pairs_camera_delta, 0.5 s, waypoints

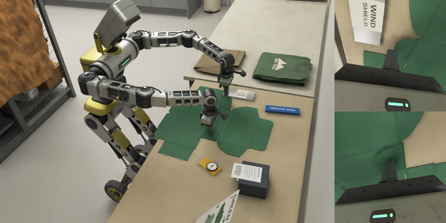R 211 96 1524, 10 77 63, -43 61 -67, 0. L 324 -99 1691, 10 75 65, -42 62 -66, 0. Base. Camera 1889, -10 -76 -64

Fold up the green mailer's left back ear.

R: position x=+1 y=+7 z=+7 rotation rx=+0.2 ry=-0.2 rz=+0.1 | L: position x=-29 y=+20 z=-59 rotation rx=-0.7 ry=+0.0 rz=+0.7 grip=+1 | base forward=+0 left=+0 turn_left=+0.0
